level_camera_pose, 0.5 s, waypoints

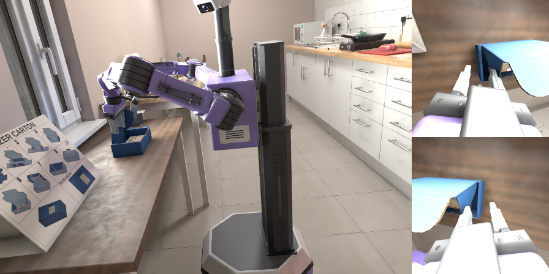R -402 310 1382, -15 96 -25, -24 21 95, 44. L -405 310 1123, -15 95 26, 26 -22 94, 44. Base. Camera 453, -4 33 94, 99 12 0
R400577595485596475476521595044 L399577531485595526526478594044 B500500500

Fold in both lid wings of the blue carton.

R393576594485596475409496542044 L392576533485595526592503540044
